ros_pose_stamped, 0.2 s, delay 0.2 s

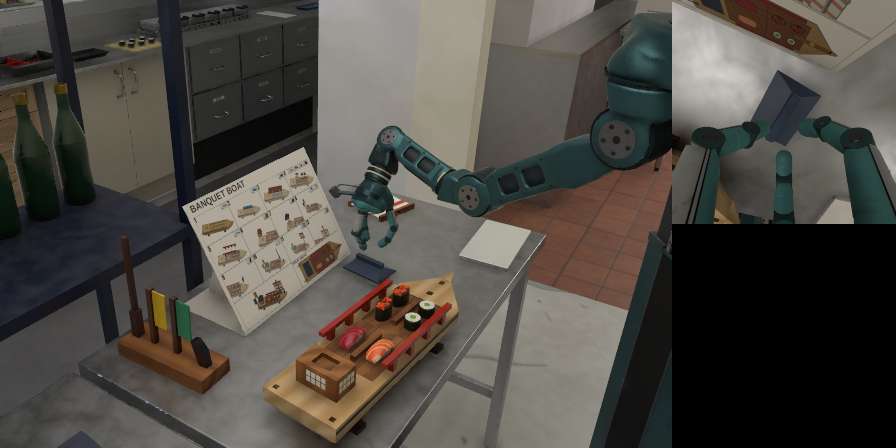R 459 -371 90, 0 0 -100, -68 -73 0, 35, tips 0 -26 153, 22 13 153, -22 13 152. Base. Camera 607 962 831, -4 -89 -46, -100 4 2
pose: {position: {x: 0.4589, y: -0.3715, z: 0.0904}, orientation: {x: 0.931, y: -0.365, z: 0.000, w: 0.001}}
gripper: {position: 0.0352}
thumb: {thumb_x: 0.0000, thumb_y: -0.0259, thumb_z: 0.1526}
index: {index_x: 0.0224, index_y: 0.0130, index_z: 0.1525}
middle: {middle_x: -0.0224, middle_y: 0.0129, middle_z: 0.1523}
base: {forward: 0.0000, left: 0.0000, turn_left: 0.000}

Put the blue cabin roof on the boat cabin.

pose: {position: {x: 0.4559, y: -0.3706, z: 0.0616}, orientation: {x: 0.931, y: -0.365, z: 0.000, w: 0.001}}
gripper: {position: 0.0356}
thumb: {thumb_x: 0.0000, thumb_y: -0.0261, thumb_z: 0.1527}
index: {index_x: 0.0225, index_y: 0.0135, index_z: 0.1526}
middle: {middle_x: -0.0226, middle_y: 0.0132, middle_z: 0.1524}
base: {forward: -0.0001, left: 0.0000, turn_left: 0.001}
